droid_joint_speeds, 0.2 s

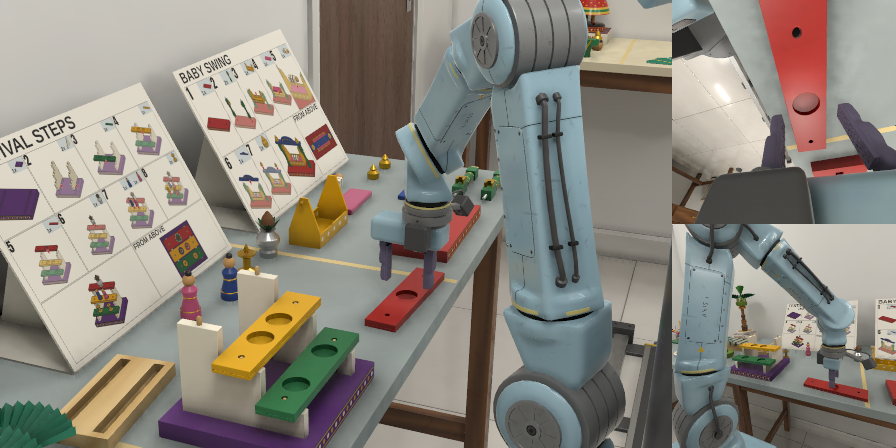R joints 18 7 -32 128 -8 53 -153, 290 -251 42, 0 0 -100, 100 -9 0, 54. Torso joints 323. Camera -41 933 617, 34 -86 -37, -93 -37 0

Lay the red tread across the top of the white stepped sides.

[0.04, 0.11, 0.02, 0.07, 0.15, -0.19, -0.03, 0.26, 0.000]
